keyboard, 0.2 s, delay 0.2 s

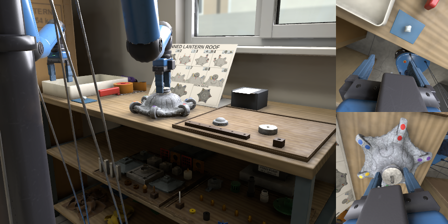R -21 198 1128, 0 100 0, -38 0 -92, 63. L -491 175 1285, 0 100 0, 90 0 -44, 94. Base. Camera 296, 0 25 97, 100 1 0

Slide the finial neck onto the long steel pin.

R> z14
